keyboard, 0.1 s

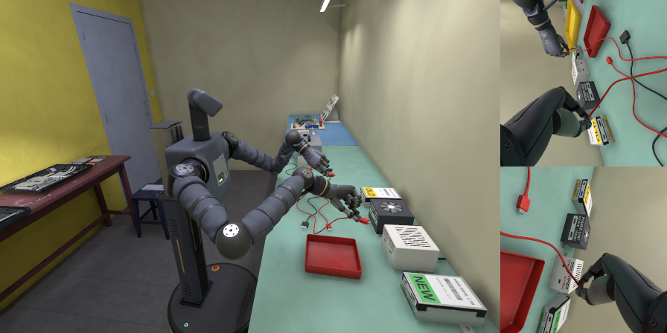R 323 480 702, 52 62 -60, 75 1 66, 0, tips 15 37 125, 16 54 126, 6 44 67, -10 41 60, -21 40 54. L 315 470 1038, 69 72 6, -10 1 100, 0, tips 15 -38 125, 16 -53 126, 6 -44 65, -10 -42 58, -22 -41 52. Base. Camera 627, -2 37 93, 100 6 0

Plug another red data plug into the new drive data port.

R> a2 f2 s13 q3 L> d3 f5 s24 e1 l1 middle 0 -1 0
